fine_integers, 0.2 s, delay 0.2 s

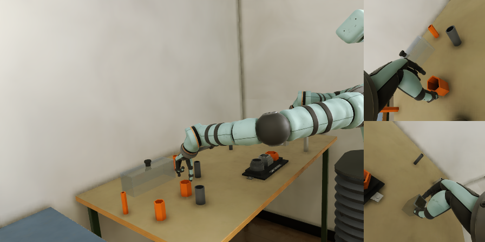R 491 -163 109, 0 1 -100, 98 -18 0, 16, tips 13 19 104, 13 58 105, 5 36 57. L 629 454 76, 0 0 -100, -99 13 0, 35, tips 13 -6 104, 13 -72 105, 5 -36 62. Base. Camera -72 1208 507, 66 -72 -20, -75 -66 -8
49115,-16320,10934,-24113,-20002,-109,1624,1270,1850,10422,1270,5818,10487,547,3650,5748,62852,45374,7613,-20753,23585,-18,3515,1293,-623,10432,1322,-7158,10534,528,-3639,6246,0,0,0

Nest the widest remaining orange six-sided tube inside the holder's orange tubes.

49485,-8009,15087,-23011,-20559,-78,124,1297,2919,10220,1399,4782,10233,549,3653,5393,62867,45420,7567,-20757,23592,-28,3507,1340,-585,10430,1324,-7178,10534,529,-3614,6182,-3,-3,-1
